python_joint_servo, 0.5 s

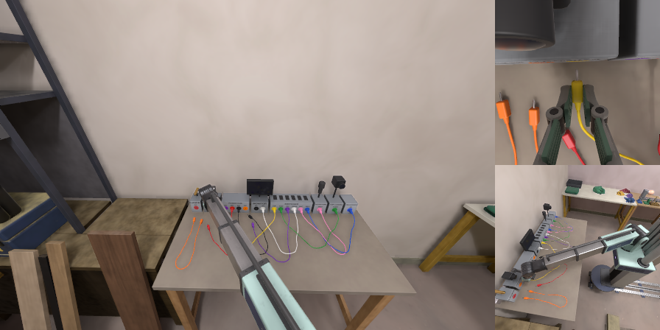R joints -30 86 176 173 -10 -69 32, 826 402 894, 33 0 -94, 0 -100 0, 13. Torso joints 677. Base. Camera 46 172 1691, 86 2 -50, 2 -100 0
arm.servo_j([-0.520, 1.499, 0.176, 0.173, -0.175, -1.208, 0.559])
arm.gripper.move(0.013)
torso.move(0.677)
base.move(0.000, 0.000, 0.000)

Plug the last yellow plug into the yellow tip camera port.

arm.servo_j([-0.515, 1.499, 0.180, 0.177, -0.173, -1.208, 0.552])
arm.gripper.move(0.000)
